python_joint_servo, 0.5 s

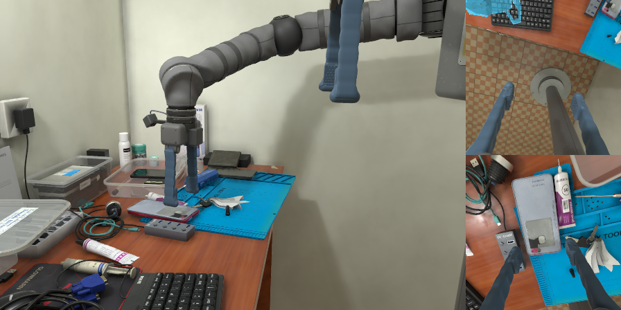R joints 83 29 -103 67 -114 84 -135, 644 -213 65, 2 1 -100, -51 -86 -2, 80. L joints 107 36 -92 116 -109 108 -148, 429 100 323, 1 -4 -100, -25 -97 3, 103. Camera 642 593 359, -14 -96 -25, -99 14 0
right.servo_j([1.442, 0.504, -1.801, 1.171, -1.987, 1.459, -2.350])
right.gripper.move(0.080)
left.servo_j([1.870, 0.628, -1.609, 2.031, -1.897, 1.883, -2.591])
left.gripper.move(0.103)

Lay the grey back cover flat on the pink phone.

right.servo_j([1.432, 0.731, -1.682, 1.250, -1.936, 1.222, -2.515])
right.gripper.move(0.070)
left.servo_j([1.641, 0.381, -1.592, 1.878, -2.092, 1.706, -1.954])
left.gripper.move(0.050)
